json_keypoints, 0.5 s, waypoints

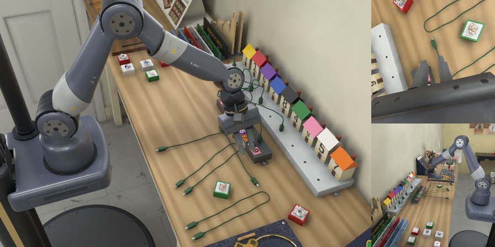R 555 -201 954, 16 -40 -90, -99 -1 -17, 22. Base. Camera 117 -913 1848, 24 68 -70, 94 -33 0
{"arm": {"points": [536.3, -152.7, 1062.4, 575.8, -200.4, 957.5, 534.6, -201.0, 950.5]}, "base": [0.0, 0.0, 0.000]}

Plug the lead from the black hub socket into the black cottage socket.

{"arm": {"points": [548.0, -151.8, 1030.8, 578.5, -204.2, 925.1, 537.2, -211.1, 924.9]}, "base": [0.0, 0.1, 0.000]}
